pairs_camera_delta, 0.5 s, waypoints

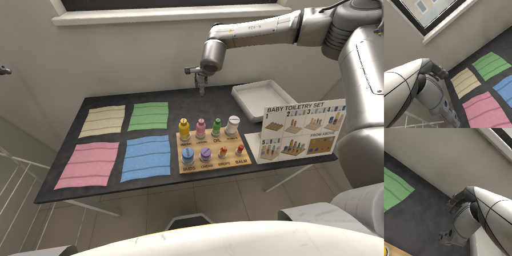R 38 -191 693, 0 61 79, -13 -78 61, 54, tips 13 16 134, 25 86 135, 7 86 135, -11 43 71. L -511 -111 347, 0 61 79, 14 78 -61, 104, tips 9 10 133, 25 -112 135, 7 -113 135, -11 -113 131. Base. Head -8 52. Camera 694, 0 -61 -79

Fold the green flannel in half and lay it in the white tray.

R: position x=-8 y=-1 z=+4 rotation rx=+0.0 ry=+0.1 rz=+0.0 grip=-1 thumb thumb_x=+0 thumb_y=+0 thumb_z=+0 index index_x=+0 index_y=-1 index_z=+0 ring ring_x=+0 ring_y=+0 ring_z=+0 | L: position x=-9 y=+0 z=+7 rotation rx=-0.1 ry=+0.2 rz=-0.1 | base forward=+43 left=+72 turn_left=+0.0 | head pan=-0.4 tilt=-0.2
